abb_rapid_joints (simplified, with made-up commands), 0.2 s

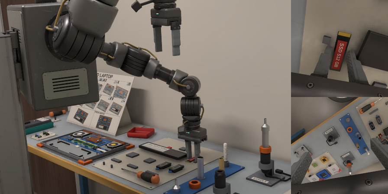R joints 153 13 -126 128 -38 38 -156, 369 -114 1291, 0 0 -100, 0 100 0, 110. L joints 66 8 -100 43 -64 -7 149, 591 167 816, 0 -1 -100, -39 92 -1, 29. Torso joints 878. Base. Camera -189 -1300 1457, 37 90 -23, 92 -39 -6
T_ROB_R: MoveAbsJ [152.8,12.6,-126.0,128.4,-37.6,37.6,-156.2], v10, fine, tool0;
T_ROB_R: g_MoveTo 110.0;
T_ROB_L: MoveAbsJ [66.4,8.0,-100.0,43.4,-63.7,-6.6,148.9], v10, fine, tool0;
T_ROB_L: g_MoveTo 28.7;
Set_torso [877.6];
Set_base [0.0,0.0,0.0];

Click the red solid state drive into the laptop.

T_ROB_L: MoveAbsJ [66.4,8.0,-100.0,43.3,-63.6,-6.5,148.9], v10, fine, tool0;
T_ROB_L: g_MoveTo 1.2;
